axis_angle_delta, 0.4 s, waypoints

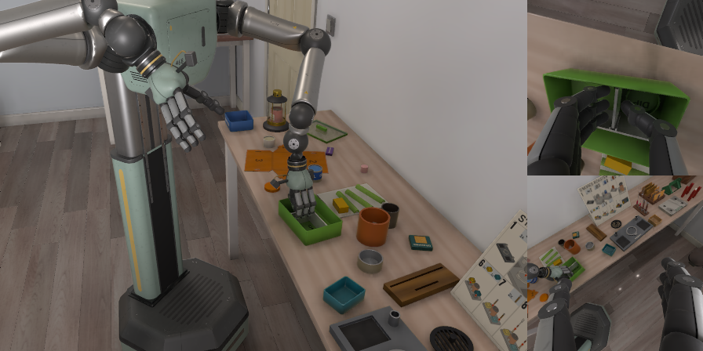R 462 -377 495, 65 20 -73, 24 -97 -5, 126, tips 0 -75 145, 23 74 147, 0 74 147, -23 74 147. L 515 19 49, 18 -13 -98, -80 55 -22, 16, tips 0 18 145, 23 -16 147, 0 -16 146, -23 -16 146. Base. Camera 1017 -1110 903, -42 75 -51, 87 50 1

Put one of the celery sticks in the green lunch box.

right position: 0.0 0.0 0.0; rotation: 0.37 0.93 0.00 0.1
left position: 0.1 0.2 4.6; gripper: 3.7; thumb: 0.0 1.2 0.0; index: 0.0 -1.2 0.0; middle: 0.0 -1.3 0.0; ring: 0.0 -1.2 0.0
base: 0.0 0.0 0.0
